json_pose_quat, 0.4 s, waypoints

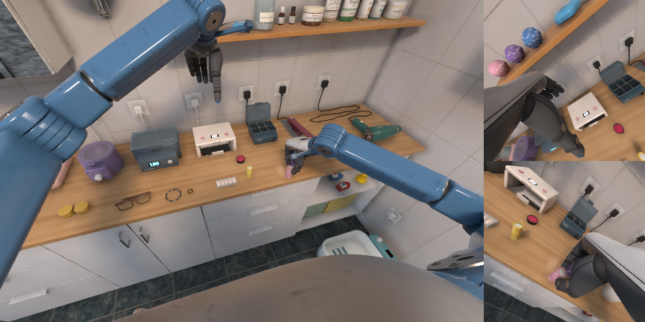R 630 -396 63, 0 -1 -100, 100 0 0, 12, tips 21 43 177, 21 92 178, 9 62 106, -14 57 94, -31 56 85. L 825 -119 374, 0 0 -100, -100 0 0, 136, tips 22 15 175, 30 -149 177, 6 -149 178, -18 -150 173, -40 -147 146. Camera 136 -27 692, 67 -19 -72, -28 -96 0
{"right": {"position": [0.630, -0.396, 0.063], "rotation": [0.002, 0.707, 0.707, -0.001], "gripper": 0.012, "thumb": [0.021, 0.043, 0.177], "index": [0.021, 0.092, 0.178], "middle": [0.009, 0.062, 0.106], "ring": [-0.014, 0.057, 0.094], "little": [-0.031, 0.056, 0.085]}, "left": {"position": [0.825, -0.119, 0.374], "rotation": [0.000, 0.707, -0.707, -0.002], "gripper": 0.136, "thumb": [0.022, 0.015, 0.175], "index": [0.030, -0.149, 0.177], "middle": [0.006, -0.149, 0.178], "ring": [-0.018, -0.150, 0.173], "little": [-0.040, -0.147, 0.146]}}

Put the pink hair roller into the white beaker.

{"right": {"gripper": 0.000, "thumb": [0.022, 0.050, 0.175], "index": [0.023, 0.083, 0.177], "middle": [0.009, 0.062, 0.103], "ring": [-0.014, 0.057, 0.091], "little": [-0.030, 0.056, 0.082]}, "left": {"position": [0.825, -0.118, 0.374], "rotation": [0.001, 0.707, -0.707, -0.001]}}
